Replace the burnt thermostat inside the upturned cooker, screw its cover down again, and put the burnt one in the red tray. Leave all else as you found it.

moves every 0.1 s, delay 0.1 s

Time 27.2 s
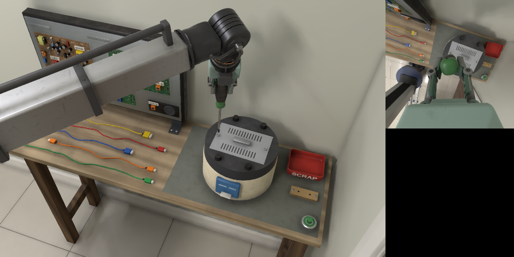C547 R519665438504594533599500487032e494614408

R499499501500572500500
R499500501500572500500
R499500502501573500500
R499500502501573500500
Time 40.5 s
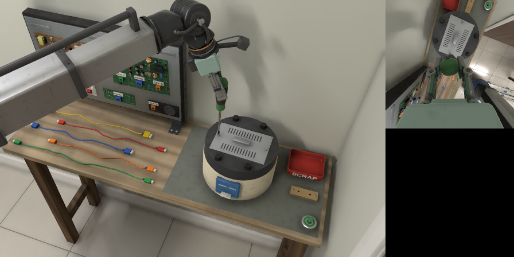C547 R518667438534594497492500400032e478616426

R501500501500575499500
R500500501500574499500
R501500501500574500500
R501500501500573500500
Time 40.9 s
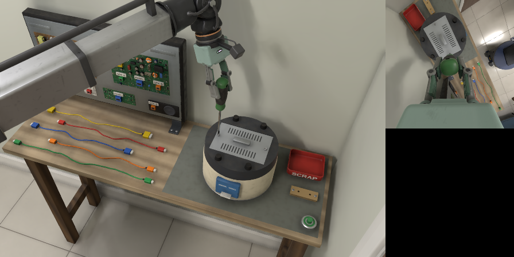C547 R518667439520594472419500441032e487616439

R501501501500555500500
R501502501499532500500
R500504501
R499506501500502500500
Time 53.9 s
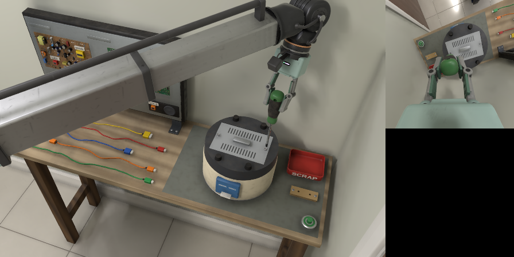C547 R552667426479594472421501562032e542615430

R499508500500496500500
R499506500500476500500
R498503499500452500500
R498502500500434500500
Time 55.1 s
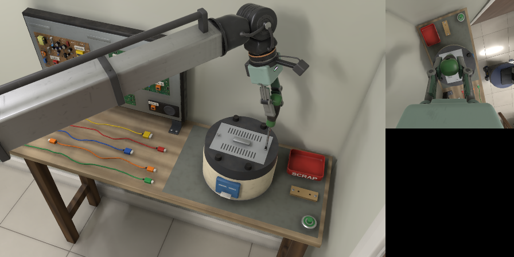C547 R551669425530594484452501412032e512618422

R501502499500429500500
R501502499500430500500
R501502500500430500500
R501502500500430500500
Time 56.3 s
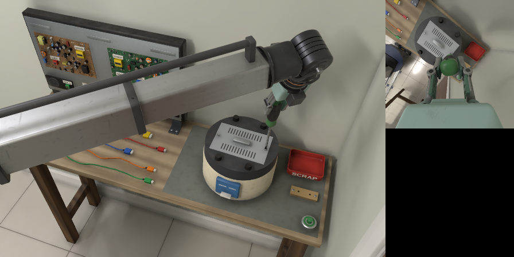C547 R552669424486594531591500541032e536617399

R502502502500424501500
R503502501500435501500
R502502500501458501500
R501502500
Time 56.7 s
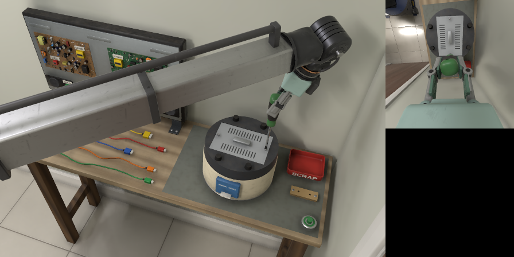C547 R552669425467594509528501596032e548617411

R500502500501493500500
hold
hold
R500497500500505500500
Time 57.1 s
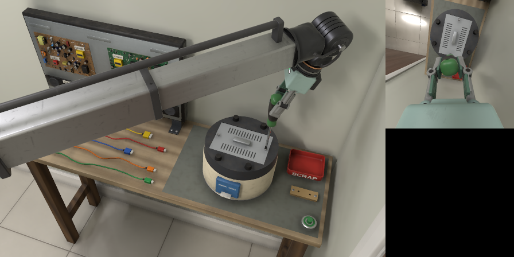C547 R552669425466594503511500599032e549617414

R500494500500513500500
R499492499500533500500
R498494499501552500500
R498497499501566500500
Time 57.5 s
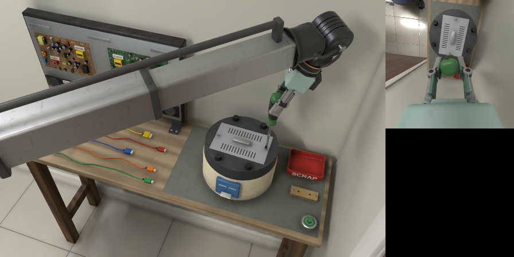C547 R552668425467594508525501597032e548616412

R498499499501572500500
R499499499500573500500
R498499499500574500500
R498499500500574500500
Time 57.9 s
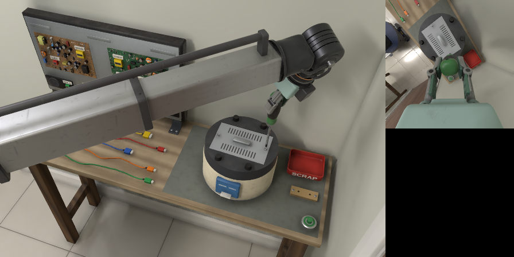C547 R552667425483594529586500551032e538616400

R498500500501574500500
R499500500501574500500
R499500501501574500500
R499500501501573500500
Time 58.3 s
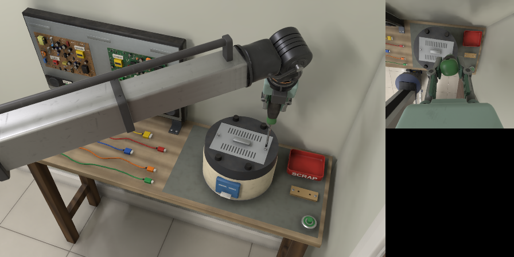C547 R551667425511594532595500468032e522616398

R499500501501572500500
R499500501500571500500
R500499501500571500500
R500499501500571500500
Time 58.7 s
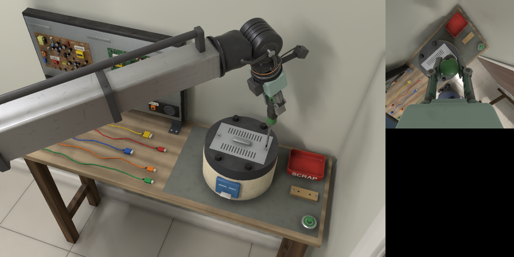C547 R551667425531594514540500408032e510616407

R500500502501572500500
R501500501500574500500
R501500501500574500500
R501500501500574500500
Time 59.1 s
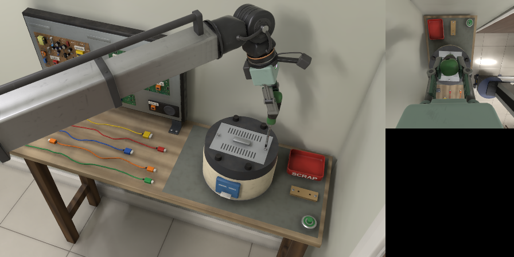C547 R551667425531594487460500409032e511616421

R501500501500574500500
R501500501500574500500
R501500501500573500500
R501500501499555500500
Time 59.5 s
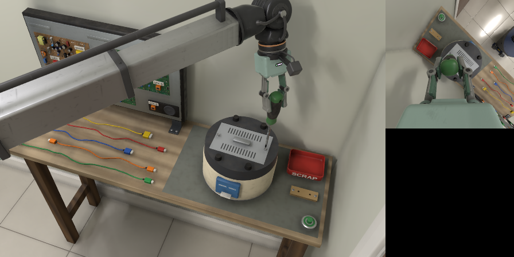C547 R551667426510594468404500471032e524616432

R501501501499532500500
R500504502
R500507501500502500500
R499507500500481500500
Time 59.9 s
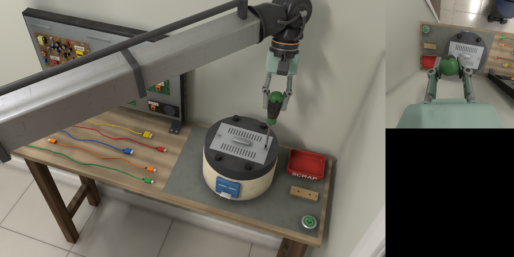C547 R552668426494594466402500519032e533616434

R499504499501457500500
R498502498501437500500
R498502498501427500500
R499502499500424500500
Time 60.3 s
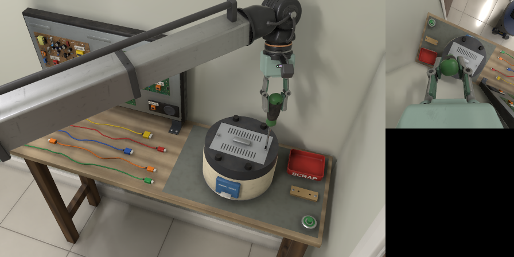C547 R551669426507594466402501482032e526618433

R499502499500424500500
R500502499499425500500
R500502499499426500500
R500502499499427500500
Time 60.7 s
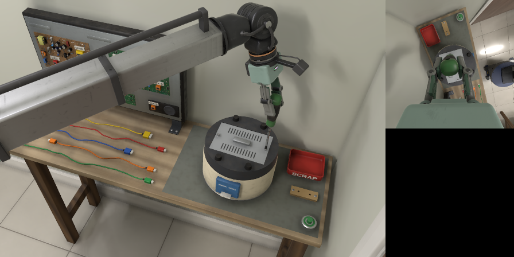C547 R551669425530594484450501414032e512618423

R501502499500427500500
R501502499500427500500
R501502499500427500500
R501502500500428499500
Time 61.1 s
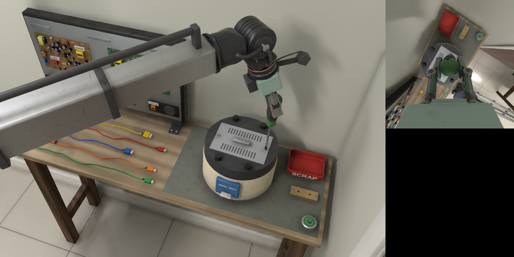C547 R551669425532594511530501405032e510618408

R501502500500428500500
R501502501500427500500
R502502501500425500500
R501502501501424500500
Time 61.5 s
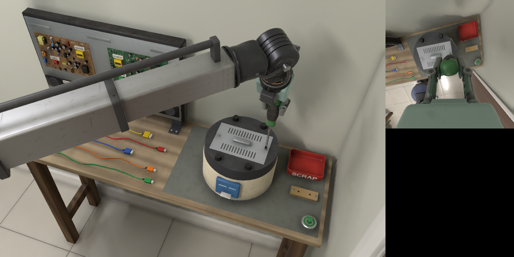C547 R551669424514594531591500458032e520618398

R501502500501424500500
R501502501501424500500
R501502501501424500500
R501502502501424500500
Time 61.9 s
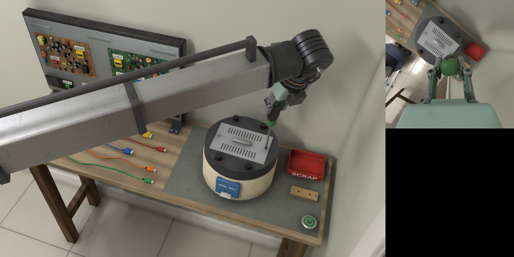C547 R552669424486594531591500542032e536617399

R502502502501423501500
R502502502501434501500
R502502501501457501500
hold
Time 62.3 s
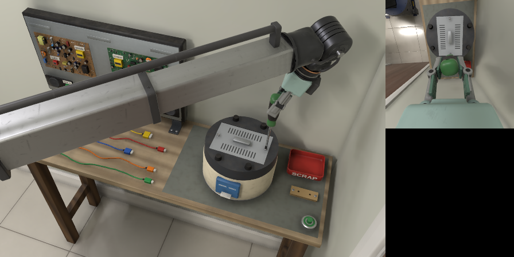C547 R552669425467594509528501596032e548617411

hold
hold
hold
R500498500500505500500
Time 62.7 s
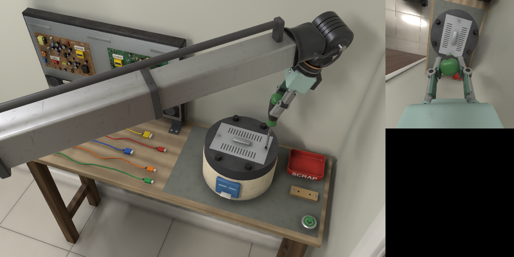C547 R552669425465594503511501599032e549617414

R500494500500513500500
R499492499500532500500
R498493499501551499500
R497497499500566500500
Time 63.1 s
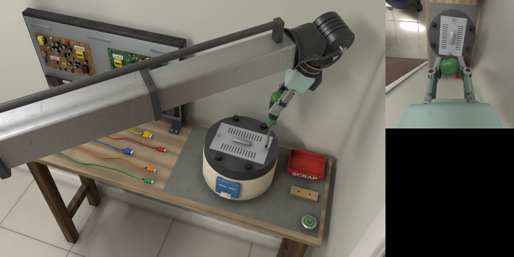C547 R552667425467594510532501595032e548616411

R498499499501572500500
R498499499501574500500
R499499499500574500500
R498499500500574501500
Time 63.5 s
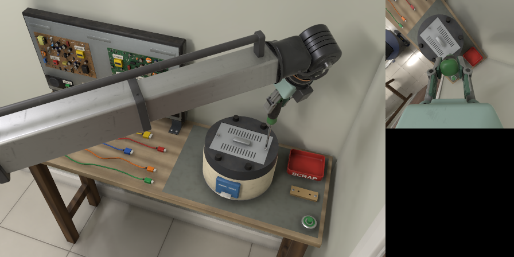C547 R552667424486594531591500541032e538616400

R499500500500574501500
R499500501501574500500
R499500501500574500500
R498500501500573500500
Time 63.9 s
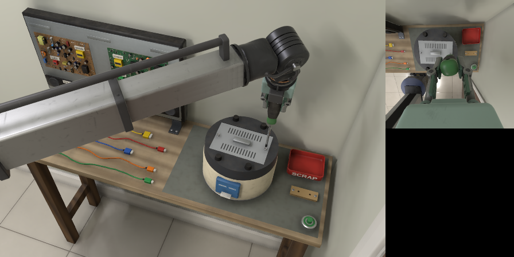C547 R551667425514594531591500458032e522616398

R499500501500571500500
R499500501500571500500
R500500501501571499500
R500500501500572499500
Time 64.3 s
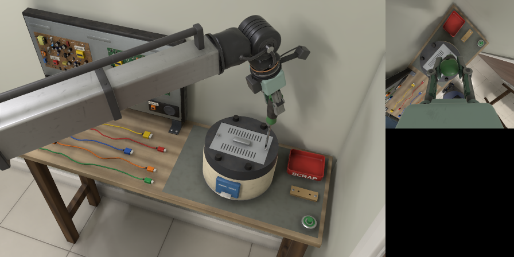C547 R551667425532594511531500405032e511616407

R500500501500572500500
R500500501500573500500
R501500501500574500500
R501500501500575500500
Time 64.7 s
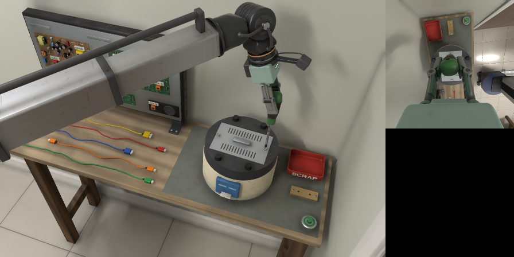C547 R551667425530594483450500413032e511616421

R501499501500575500500
R501499501500574500500
R501499501500572500500
R501501501499555500500
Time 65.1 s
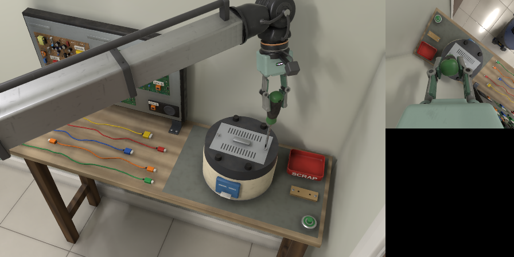C547 R551667426506594467402500481032e524616432

R501502502499532500500
R500504502
R500506501500501500500
R500506499500481500500
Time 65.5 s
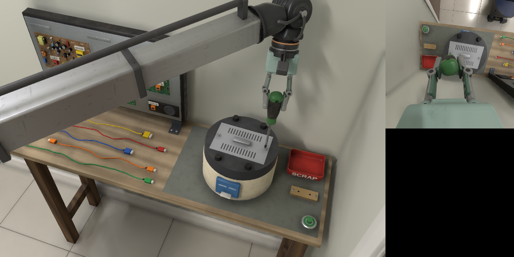C547 R552668426493594466402500519032e533616434

R499505498501457500500
R499505498500437499500
R499505499500427499500
R500505499500424500500
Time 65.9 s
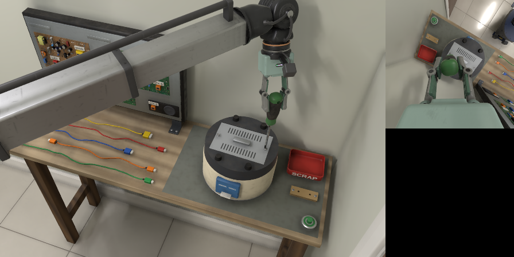C547 R551668426510594467404500472032e526617433

R501505499500424500500
R501505499500424500500
R500505500500425499500
R500505500500426499500
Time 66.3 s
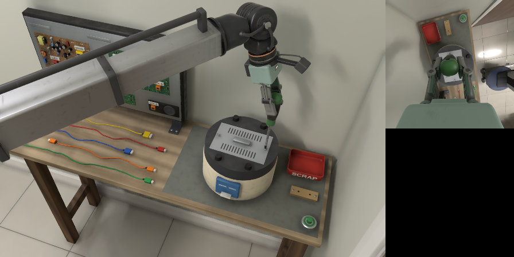C547 R551668425531594486459500409032e512617423

R501505500500427499500
R501505500500428500500
R501502499500428500500
R501502499500428500500
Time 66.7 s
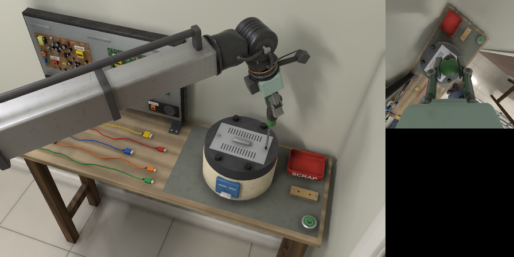C547 R551669425531594514540500408032e510618408

R502502500500427500500
R501502500500427500500
R501502501500426500500
R501502501500425500500
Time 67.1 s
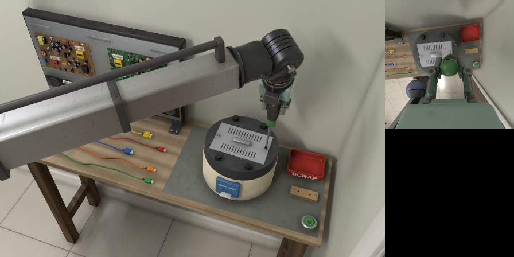C547 R551669424511594532595500468032e520617398

R501502501501424500500
R501502501501423500500
R501502501501423500500
R501502502501424500500
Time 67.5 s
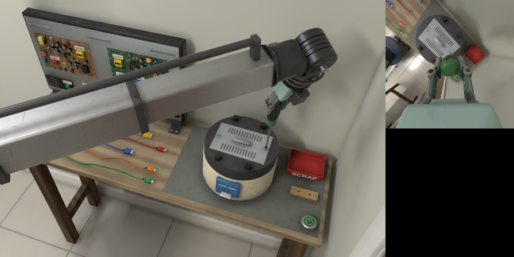C547 R552669424482594529585500552032e536617399

R502502502500424500500
R502502502500435501500
R502502501501458501500
R501502500501480500500
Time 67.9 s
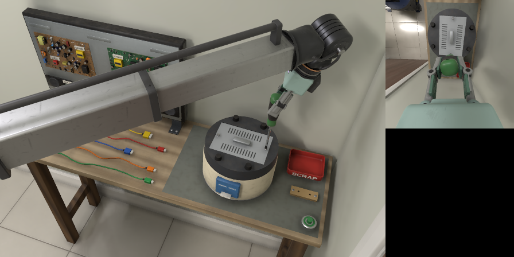C547 R552669425466594506521501598032e548617411

R500502500501493500500
hold
hold
R500498500500505500500
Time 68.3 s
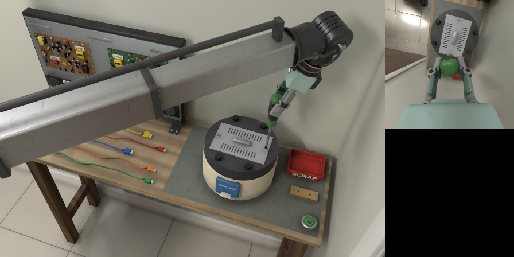C547 R552669425465594503511501599032e549617414

R500494500501513500500
R499492499501532500500
R498493499501552500500
R498497499500566500500
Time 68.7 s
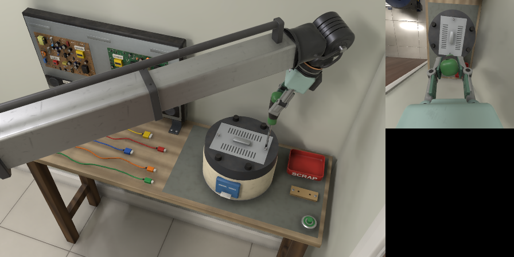C547 R552667425467594511532500595032e548616411

R498499499500572500500
R498499499500573500500
R498499499501574500500
R498499500501574500500
